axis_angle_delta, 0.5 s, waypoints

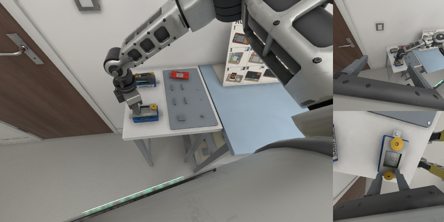R 423 18 923, 0 0 -100, -97 -25 0, 36. L 259 258 1410, 71 -40 -58, -55 -83 -10, 110. Base. Head -17 56. Camera 108 -21 1330, 53 -17 -83, -30 -95 0

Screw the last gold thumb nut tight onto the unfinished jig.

right position: 0.0 -1.0 4.0; rotation: 0.01 -0.01 1.00 3.0; gripper: 6.0
left position: 0.0 0.0 0.0
base: 0.0 0.0 0.0
